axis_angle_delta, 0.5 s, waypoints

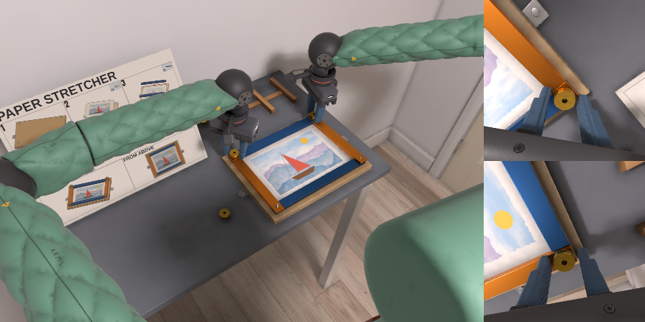R 732 -338 847, 0 0 -100, 99 -10 0, 34. L 704 -71 848, 0 0 -100, 74 67 0, 34. Base. Camera 70 242 1640, 57 -30 -76, -46 -89 1

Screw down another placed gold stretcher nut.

right position: 0.0 0.0 0.0; rotation: 0.00 0.00 1.00 64.3
left position: 0.0 0.0 0.0; rotation: 0.00 0.00 1.00 63.9
base: 0.0 0.0 0.0
